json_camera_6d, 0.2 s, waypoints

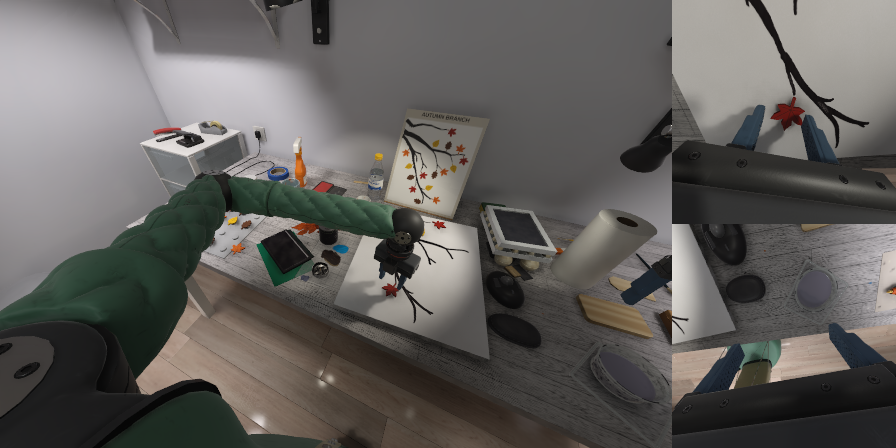R 559 137 383, 1 75 66, 93 23 -27, 110. L 162 163 689, 0 76 66, 77 41 -48, 49. Base. Head 21 41. Camera 1397, -1 -75 -66
{"right": {"position": [0.559, 0.137, 0.383], "rotation": [0.358, -0.614, 0.703, 0.934, 0.230, -0.274], "gripper": 0.110}, "left": {"position": [0.162, 0.163, 0.689], "rotation": [0.634, -0.509, 0.583, 0.774, 0.413, -0.481], "gripper": 0.049}, "base": [0.000, 0.000, 0.000], "head": [0.363, 0.710]}

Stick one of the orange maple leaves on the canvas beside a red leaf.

{"right": {"position": [0.559, 0.137, 0.383], "rotation": [0.358, -0.614, 0.703, 0.934, 0.229, -0.275], "gripper": 0.110}, "left": {"position": [0.123, 0.143, 0.688], "rotation": [0.599, -0.525, 0.604, 0.800, 0.391, -0.454], "gripper": 0.049}, "base": [0.000, 0.000, 0.000], "head": [0.362, 0.710]}
